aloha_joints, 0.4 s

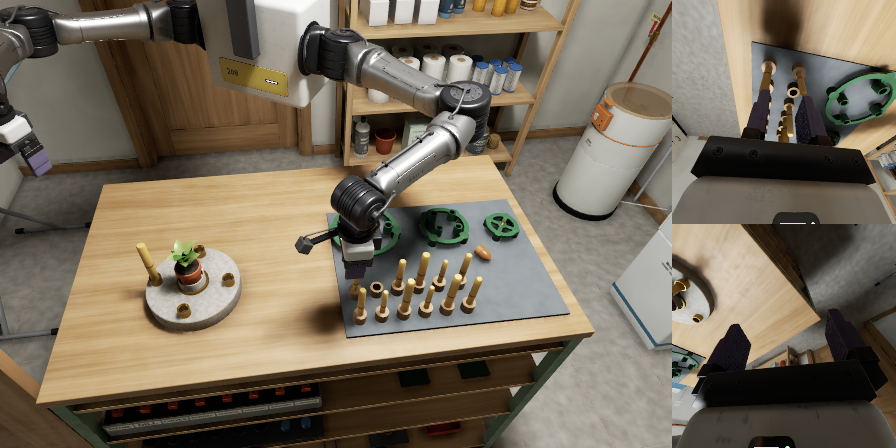R joints 100 36 -90 77 97 -97 42, 619 -234 281, 0 0 -100, 0 -100 0, 94. L joints 101 69 -106 95 94 -84 -34, 506 467 174, 0 0 -100, -86 -52 0, 34. Torso joints 356. Base. Camera 1030 642 882, -63 -26 -73, -40 92 2
[1.768, 1.212, -1.848, 1.655, 1.636, -1.473, -0.599, 0.36, 1.743, 0.620, -1.571, 1.344, 1.685, -1.698, 0.731, 1.00, 0.356, 0.000, 0.000, 0.000]

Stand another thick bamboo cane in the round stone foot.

[1.738, 1.355, -1.817, 1.544, 1.611, -1.490, -0.845, 0.36, 1.743, 0.620, -1.571, 1.343, 1.685, -1.699, 0.731, 1.00, 0.356, 0.000, 0.000, 0.000]
